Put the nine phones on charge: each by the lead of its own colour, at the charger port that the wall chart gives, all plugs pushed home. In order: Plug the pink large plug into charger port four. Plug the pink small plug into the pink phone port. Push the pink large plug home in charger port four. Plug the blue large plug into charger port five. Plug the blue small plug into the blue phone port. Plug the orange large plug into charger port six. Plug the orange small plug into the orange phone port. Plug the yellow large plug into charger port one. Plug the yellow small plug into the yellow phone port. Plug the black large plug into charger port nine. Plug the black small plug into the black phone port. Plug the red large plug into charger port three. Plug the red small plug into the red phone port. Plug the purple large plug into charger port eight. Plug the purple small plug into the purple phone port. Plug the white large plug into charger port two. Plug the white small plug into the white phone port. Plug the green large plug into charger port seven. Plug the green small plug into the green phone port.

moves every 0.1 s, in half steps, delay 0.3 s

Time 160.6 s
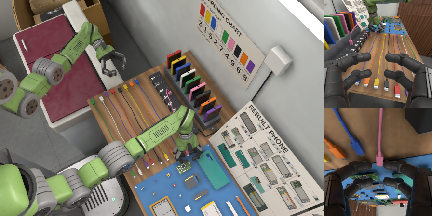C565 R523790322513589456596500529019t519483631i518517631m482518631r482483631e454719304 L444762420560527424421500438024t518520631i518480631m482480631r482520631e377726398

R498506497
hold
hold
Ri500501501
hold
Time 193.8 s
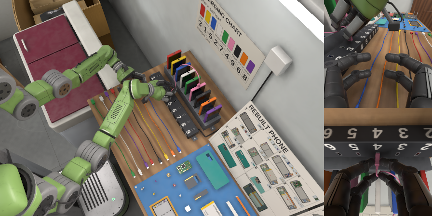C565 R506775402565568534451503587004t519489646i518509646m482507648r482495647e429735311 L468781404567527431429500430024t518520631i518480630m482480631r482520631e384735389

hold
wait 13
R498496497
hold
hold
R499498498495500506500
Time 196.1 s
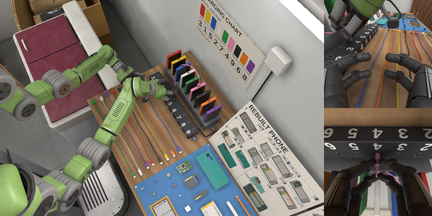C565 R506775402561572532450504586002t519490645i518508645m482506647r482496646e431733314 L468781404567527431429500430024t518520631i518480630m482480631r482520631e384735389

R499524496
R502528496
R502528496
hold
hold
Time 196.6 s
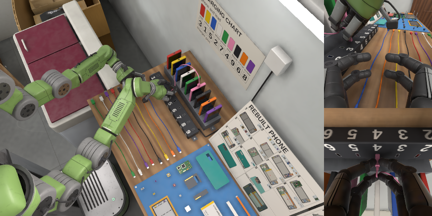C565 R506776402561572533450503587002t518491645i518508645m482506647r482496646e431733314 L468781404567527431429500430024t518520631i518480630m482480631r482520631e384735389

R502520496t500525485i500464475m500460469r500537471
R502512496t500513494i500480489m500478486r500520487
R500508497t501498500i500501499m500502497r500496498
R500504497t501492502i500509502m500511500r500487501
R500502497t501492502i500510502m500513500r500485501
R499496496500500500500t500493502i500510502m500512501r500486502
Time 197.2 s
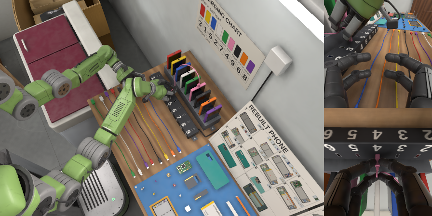C565 R506776402561573532450503586003t518490645i518509645m482506647r482495646e431733314 L468781404567527431429500430024t518520631i518480630m482480631r482520631e384735389

R496490495t500498500i500504500m500509500r500495500
R494488495i500501500
R492484493i500499500m500501500r500502500
R492482493t500501500i500499500m500497500
Ri500499500
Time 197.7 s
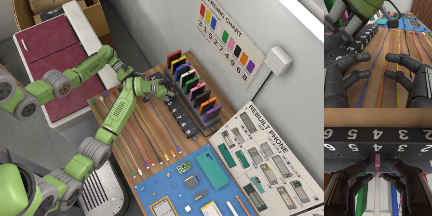C565 R506775402560573532450504586021t519482647i518519646m482521646r482481646e431733313 L468781404567527431429500430024t518520631i518480630m482480631r482520631e384735389

R498496497m500497500
hold
hold
R496490495
R490480490
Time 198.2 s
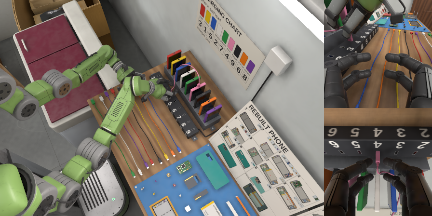C565 R505773401560573532450504586019t519483647i518518647m482518646r482482647e430733313 L468781404567527431429500430024t518520631i518480630m482480631r482520631e384735389

R479466478
R468456461
R460452440
R453458425
R459472429
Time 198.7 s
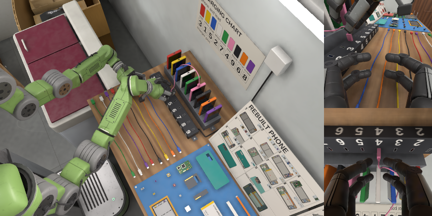C565 R499765396561573532450504586019t519483647i518518647m482518646r482482647e428734309 L468781404567527431428500430024t518520631i518480630m482480631r482520631e384735389

R471484445
R485492471
R496498491
hold
hold
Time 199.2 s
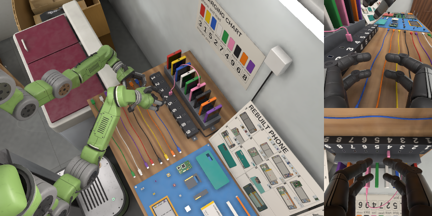C565 R492760382561573533450503586019t519483647i518518647m482518646r482482647e421737296 L468781404567527431428500430024t518520631i518480630m482480631r482520631e384735389

hold
hold
R503496488505504506500t500497500i500502500m500502501r500498500 L500492490510502507500i500501499m500502499r500498499
R508494481508508514500 L500488487522504516500t500497499i500505498m500505498r500494498
R509490476509510518500m500502500 L498480481536506528500t500499499i500501499m500502499r500498499
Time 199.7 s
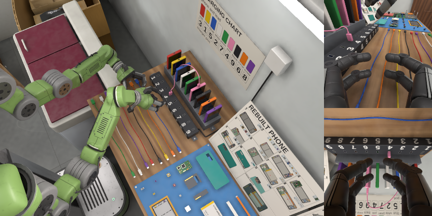C565 R492760383560573532450504586019t519483647i518518647m482518646r482482647e421737296 L468781404567527431429500430024t518520631i518480630m482480631r482520631e384735389

R509490476509510518500m500501500 L490476480548508537500t500497498i500505498m500505498r500495498
R507494482507508512500 L477474492554508542500t500500501i500499501m500499501r500502501
L464480509555508543500i500499502
L465486524557510545500t500501501m500497502
L473494530557510545500
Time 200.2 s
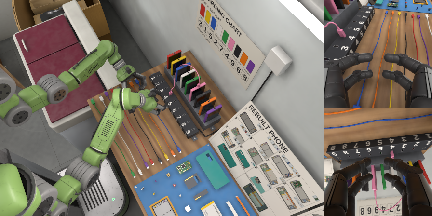C565 R494758378553578533457491590024t519480647i518520647m482520647r482480647e423736295 L465777402548570448424504435018t518518630i518484629m482484629r482516629e381731379

L483498538557510545500i500499500
L494502545557508545500
L511508554555508543500
L521514562554508542500
L517510555544508535500
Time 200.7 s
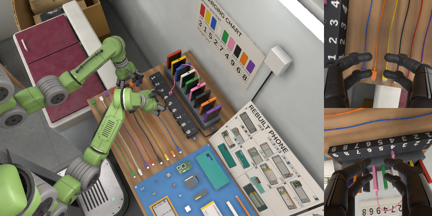C565 R494758378553578533458491590024t519480647i518520647m482520647r482480647e423736295 L458777412514598486418504443021t518518630i518482631m482481631r482518630e387726376

Re501498502 L506506541530506523500e540508503
L497504520516504511500
L496502505
L497498500503500500500
hold
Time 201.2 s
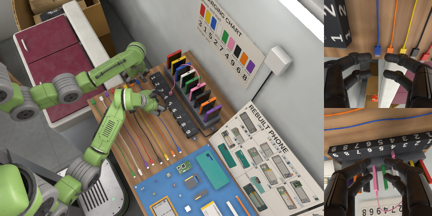C565 R494759378553578533458491590024t519480647i518520647m482520647r482480647e423736295 L461780425488598518415499448021t518518630i518481631m482481631r482518630e400726377

hold
L500500497
R500500500
R500500500
R499500498
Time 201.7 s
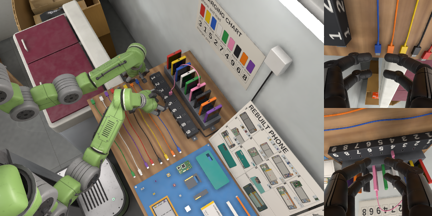C565 R494758378553578533458491590024t519480647i518520647m482520647r482480647e423735295 L461780425488597519415500448021t518518630i518481631m482481631r482518630e400726377

hold
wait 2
L493512508
L489526518
L488536521
L490536520
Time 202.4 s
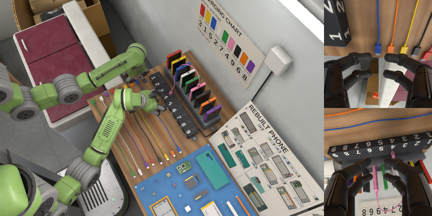C565 R494759378553578533458491590024t519480647i518520647m482520647r482480647e423735295 L461780426488597519415500448021t518518630i518481631m482481631r482518630e400726377

L493532510
L497524502
L500516500
L506506501
L511502504
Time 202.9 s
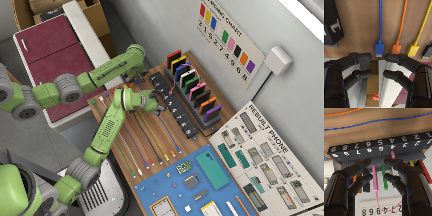C565 R494759378553578533458491590024t519480647i518520647m482520647r482480647e423735295 L459790430488597519415499448021t518518630i518481631m482481631r482518630e399729379

L515502506
L517500510
L516500511
L509502506
L503502500
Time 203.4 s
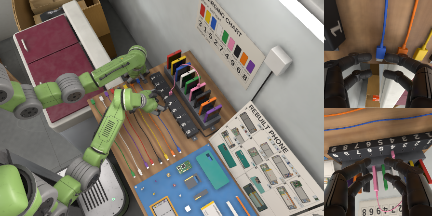C565 R494759378553578533458491590024t519480647i518520647m482520647r482480647e423735295 L461792432488597519415499448021t518518630i518481631m482481631r482518630e403728381

hold
hold
hold
hold
hold
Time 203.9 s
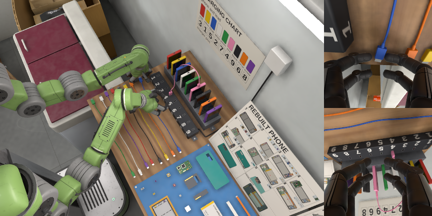C565 R494759378553578533458491590024t519480647i518520647m482520647r482480647e423735295 L463792433488597519415500448021t518518630i518481630m482481631r482518630e404728382

hold
L497498500
hold
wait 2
L498500497
hold
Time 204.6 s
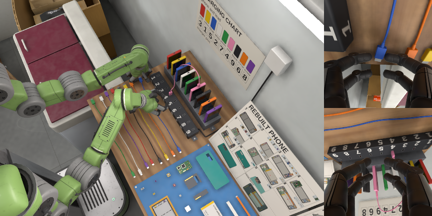C565 R494759378553578533458491590024t519480647i518520647m482520647r482480647e423735295 L463792433488597519415500448021t518518630i518481630m482481631r482518630e404728382

L499500498
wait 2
R482496513504482502500 Lt500497500i500502500m500503500r500498500
R463494528508464504500 Lt500495500i500504500m500505500r500495500
R453492528508458504500
R456494518506464505500 Lt500497501i500504501m500505500r500495501
R476492501506486505500 Lt500502500i500499500m500505500r500495500
R498492481508508507500 Li500499500m500505500r500495500
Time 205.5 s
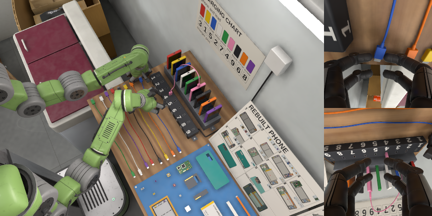C565 R489758382545578544443487581024t519480647i518520647m482520647r482480647e422736293 L463792433488597519415500448015t518515630i518484630m482484631r482516630e404728382

R507490470512520509500 Lm500505500r500495500
R505490464514522509500 Lm500505500r500495500
R502488463514518509500 Lm500505500r500495500
R496486465517516510500 Lt500498500i500502500m500502499r500498499
R494486469517512510500 L499490498t500495499i500507498m500505496r500495496
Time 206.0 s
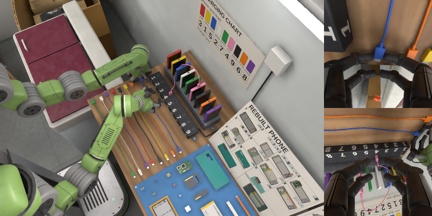C565 R486756380540576551443477579024t519480647i518520647m482520647r482480647e420737288 L463793433488597519415500448016t518516630i518484630m482491631r482509631e404728382

R491488474517508510500 L499482498i500506498
R490488477517506510500 L499468496t500496499m500505497r500495497
R488490481516504508500 L501460492498500497500t500496499i500505498
R491492484515502506500 L506456475490500493500m500505498r500495498
R492496489515500506500 L513460455479500488500t500495498i500506498
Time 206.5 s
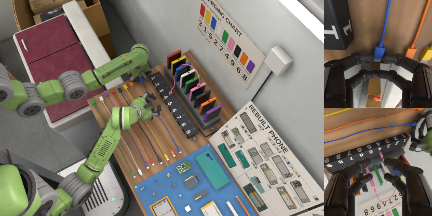C565 R485753372539572558455460580024t519480647i518520647m482520647r482480647e416739279 L463790433488597519415500448012t518514630i518486630m482494629r482506629e404727382

R491496492515500506500 L521468434467502483500t500495497i500508496m500507496r500493496
R488496491514500505500 L525472421458502477500t500494497i500509496m500508496r500492496
R490494493514498505500 L528474414455502474500i500510495m500509495r500491495
R491496494511498504500 L528474414455502474500t500493496i500511494m500510494r500490494
R494502499505500504500 L528474414455502477500i500512494
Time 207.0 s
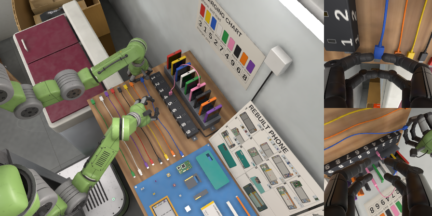C565 R482751369536565567459446574024t519480647i518520647m482520647r482480647e412740274 L467780422499600501414500449012t518513630i518485630m482494630r482506630e401722381

R498504504504500502500 L529474413455502477500t500492496i500513494m500511494r500489494
R502504506 L529476415455502474500
R501504504 L527478422456500475500
R501504504 L520484437466500481500
R501504504503500500500 L513488458478500487500
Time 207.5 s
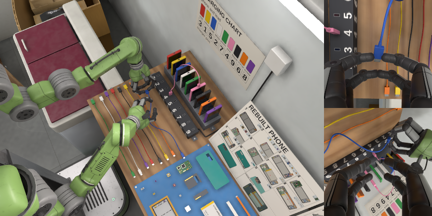C565 R481751370533562571461440570024t519480647i518520647m482520647r482480647e411741273 L476773398521591463413500450011t518513630i518486630m482494630r482506630e397721379

L506492478487502492500
L501496492
hold
hold
hold
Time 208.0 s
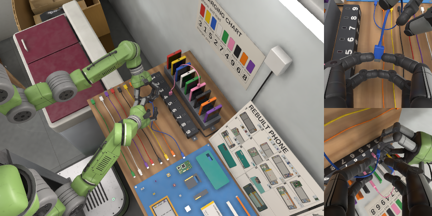C565 R482752371533561572461439569024t519480647i518520647m482520647r482480647e411742273 L480770386531577444413500451011t518513630i518486631m482494630r482506630e395722379

hold
R496498498
hold
hold
R497498500
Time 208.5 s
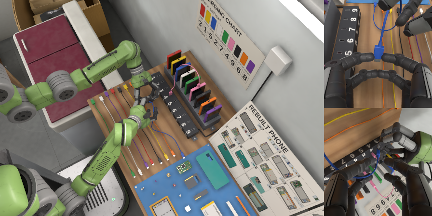C565 R481752371533561572461439569024t519480647i518520647m482520647r482480647e411742273 L480770386531577444413500451011t518513630i518486631m482494630r482506630e395722379

hold
hold
hold
hold
hold
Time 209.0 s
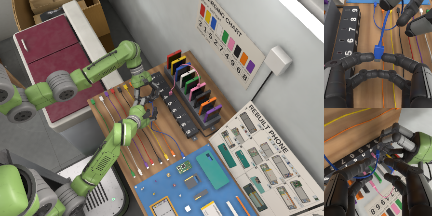C565 R481752371533561572461439569024t519480647i518520647m482520647r482480647e411741273 L480770386531577444413500451011t518513630i518486631m482494630r482506630e396722379

hold
hold
hold
hold
hold
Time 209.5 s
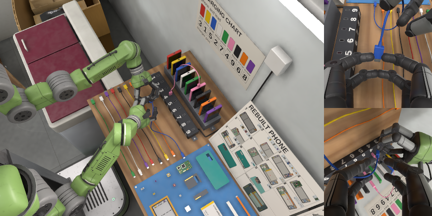C565 R481752371533561572461439569024t519480647i518520647m482520647r482480647e411741273 L480770386531577444413500451011t518513630i518486631m482494630r482506630e396722379

hold
hold
hold
hold
hold
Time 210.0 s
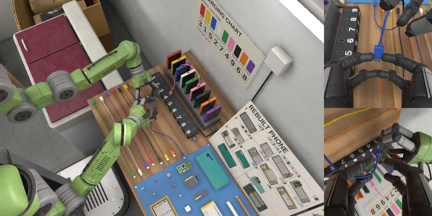C565 R481752371533561572461439569024t519480647i518520647m482520647r482480647e411741273 L480770386531577444413500451011t518513630i518486631m482494630r482506630e396722379

hold
R498506504502506496500
R498512514504512492500
R502520523504514492500
R509524528504512495500
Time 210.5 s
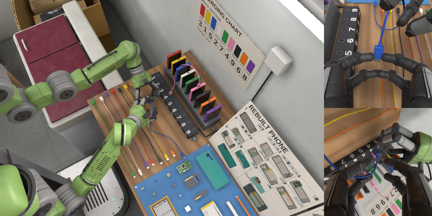C565 R481752371534561572461439569024t519480647i518520647m482520647r482480647e411742273 L480770386531577444413500451011t518513630i518486631m482494630r482506630e396722379

R513524528e506502508 Le500510500
R512520523
R509512516
R506508511
R502504506
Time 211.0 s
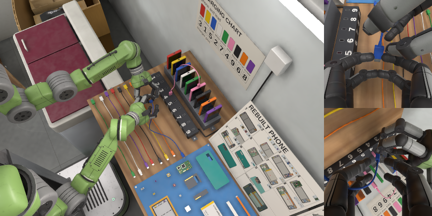C565 R484758378543557570465439571024t519480647i518520647m482520647r482480647e412743275 L480770386531577444413500451011t518513630i518486631m482494630r482506630e395723379

hold
R499498498
hold
hold
hold
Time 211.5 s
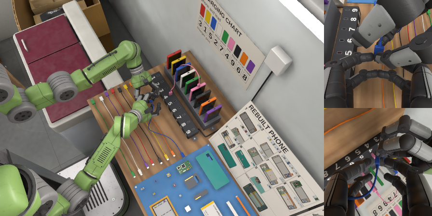C565 R485760380543557570465439571024t519480647i518520647m482520647r482480647e413743276 L480770386531577444413500451011t518513630i518486631m482494630r482506630e395723379

Rt500503500i500497500m500497500r500503500
Rt500505500i500495500m500495500r500505500
Rt500505500m500495500
Rt500505500i500495500m500495500r500505500
Rt500505500i500495500m500495500r500505500
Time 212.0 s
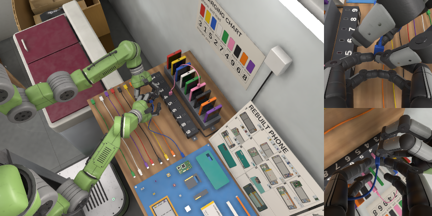C565 R485760380543557570465439571022t519481647i518519647m482519647r482481647e413743276 L480770386531577444413500451011t518513630i518486631m482494630r482506630e396723379

Rt500505500i500495500m500495500r500505500
Rt500505500i500495500m500495500r500505500
Rt500501500i500495500m500494500r500505500
Ri500499500m500494500r500505500
Ri500500499m500494500r500505500
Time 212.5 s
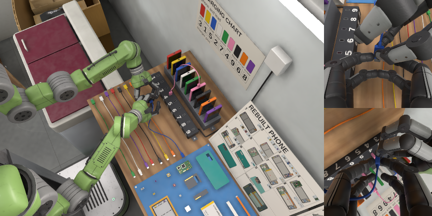C565 R485760380543557570465439571007t519489647i518512647m482511647r482489647e413743276 L480770386531577444413500451011t518513630i518486631m482494630r482506630e396723379

Rm500494500r500505500
Rm500493499r500506499
Rt500502499i500498499m500496498r500503498
Rt500514494i500481492m500480489r500520489
Rt500525486i500466480m500465475r500535476
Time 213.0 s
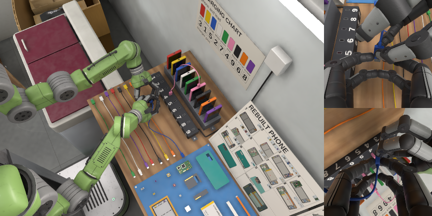C565 R485760380543557570465439571008t519488647i518512647m482506648r482493648e413743276 L480770386531577444413500451011t518513630i518486631m482494630r482506630e396723379

Rt500532480i500458469m500457464r500544465
Rm500458465r500543466
Ri500459470
Rm500458466r500542467
hold
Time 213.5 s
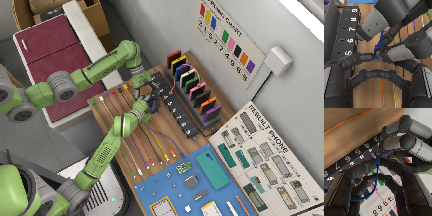C565 R485760380543557570465439571002t519491646i518509646m482504647r482495646e413743277 L480770386531577444413500451011t518513630i518486631m482494630r482506630e395723379

hold
hold
hold
hold
hold
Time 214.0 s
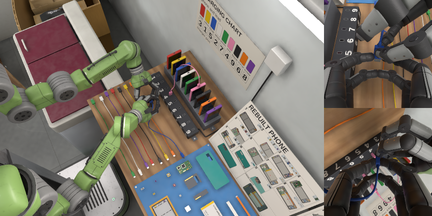C565 R485760380543557570464439571002t519491646i518509646m482504647r482495646e413743277 L480770386531577444413500451011t518513630i518486631m482494630r482506630e395723379

hold
hold
hold
hold
hold
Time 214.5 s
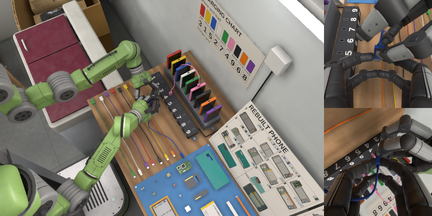C565 R485760380543557570464439571002t519491646i518509646m482504647r482495646e413743277 L480770386531577444413500451011t518513630i518486631m482494630r482506630e395723379

hold
hold
hold
hold
hold
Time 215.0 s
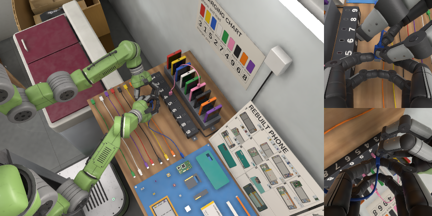C565 R485760380543557570464439571002t519491646i518509646m482504647r482495646e413743277 L480770386531577444413500451011t518513630i518486631m482494630r482506630e395723379

hold
hold
hold
hold
hold
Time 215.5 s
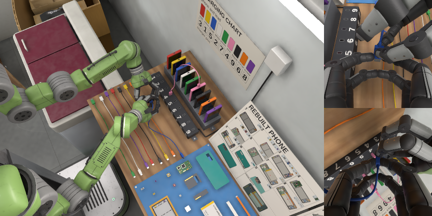C565 R485760380543557570464439571002t519491646i518509646m482504647r482495646e413743277 L480770386531577444413500451011t518513630i518486631m482494630r482506630e395723379

hold
hold
hold
Lt500495498i500509496m500508496r500492496
Lt500499499i500502499m500502499r500498499
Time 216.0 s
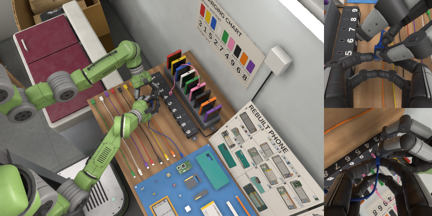C565 R485760380543557570464439571002t519491646i518509646m482504647r482495646e413743277 L480770386531577444413500451011t518513630i518486631m482494630r482506630e395723379

Lt500501500i500499500m500499500r500501500
Lt500502500m500498500r500502500
Lt500502500i500498500m500498500r500502500
Lt500502500i500498500m500498500r500502500
Lt500507501i500493500m500491500r500509500
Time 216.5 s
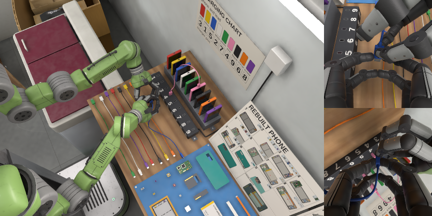C565 R485760380543557570464439571002t519491646i518509646m482504647r482495646e413743276 L480770386531577444413500451014t518515631i518484631m482493631r482507631e396723379

Lt500506500m500488500r500512500
Lt500503500i500496500r500510500
Li500501500
hold
hold
